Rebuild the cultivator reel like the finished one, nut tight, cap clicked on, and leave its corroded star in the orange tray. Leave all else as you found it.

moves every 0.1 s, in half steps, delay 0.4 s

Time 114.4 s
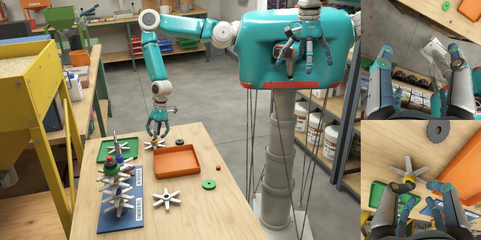C527 R461664543482597487487484402033t500476623i523500623m500523623r477500623e463550590 L587569474499600500402499518126t500573623i573500623m500427623r427500623e657531484

R460470413502500496500
R461470417
R463472423502500499500e502524444
R473478441502500499500
R482484461500500497500
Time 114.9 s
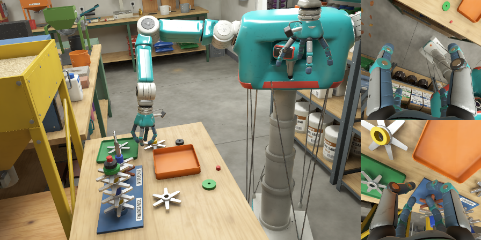C527 R450657521485598489486487402034t500476623i523500623m500523623r477500623e462557580 L587569474499600500402499518126t500573623i573500623m500427623r427500623e657531484

R490492483
hold
R501496502
hold
hold
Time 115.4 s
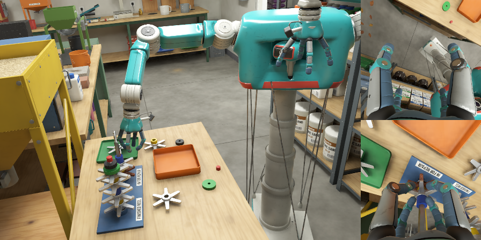C527 R441651500488599491486489402034t500476623i523500623m500523623r477500623e462563568 L587569473499600500402499518126t500573623i573500623m500427623r427500623e657531484

hold
R500520503500496500500
R497542502500494500500
R496550501
R494542499500498503500
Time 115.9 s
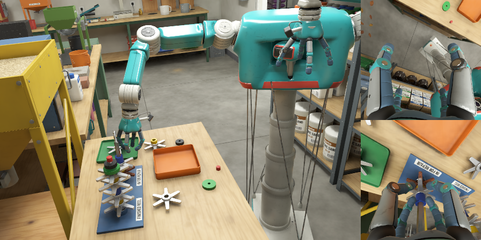C527 R440650500488599491486489402034t500476623i523500623m500523623r477500623e462563567 L587569474499600500402499518126t500573623i573500623m500427623r427500623e657531484

R498524501
R501506502
hold
hold
hold
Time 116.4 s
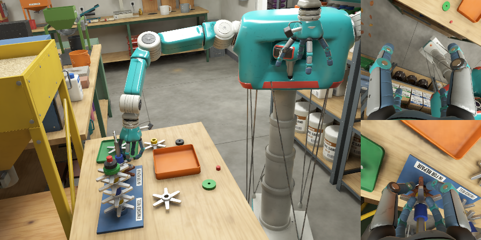C527 R440661500487599490489489401034t500476623i523500623m500523623r477500623e463569565 L587569474499600500402499518126t500573623i573500623m500427623r427500623e657531484

R496496498
R492496496
R491498494
R491500494t500504500i497500500m500496500r504500500
R493500497t500505500i491500500m500495500
R497502500t500505500i496500500r504500500
R500504500t500505500i495500500m500495500r504500500
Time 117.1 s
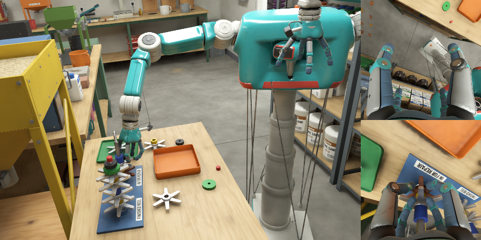C527 R439661499487599490489489401034t500476623i523500623m500523623r477500623e463570564 L587569474499600500402499518126t500573623i573500623m500427623r427500623e657531484

R501506502t500505500i496500500m500495500r504500500
Rt500501500i499500500m500499500r500500501
Rt500507496i489500494m500488494r511500495
R500500503497500502500t500515491i478500486m500477486r522500487
R500500503495500506500t500519488i473500482m500472481r528500481
